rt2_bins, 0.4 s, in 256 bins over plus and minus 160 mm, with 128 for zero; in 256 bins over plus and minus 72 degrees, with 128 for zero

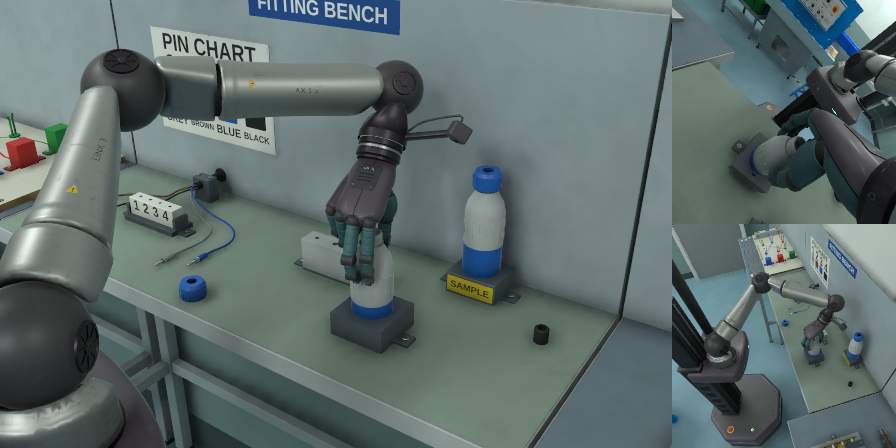R 501 47 108, 0 0 -100, -89 -45 0, 51, tips 13 10 124, 24 75 125, 7 77 125, -10 43 55, -22 42 51. Base. Camera -33 -617 604, 52 72 -45, 80 -60 -3

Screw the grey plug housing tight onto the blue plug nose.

0 128 128 151 128 128 151 84 124 112 129 129 141 129 128 140 129 128 127 130 128 127 130 128 128 128
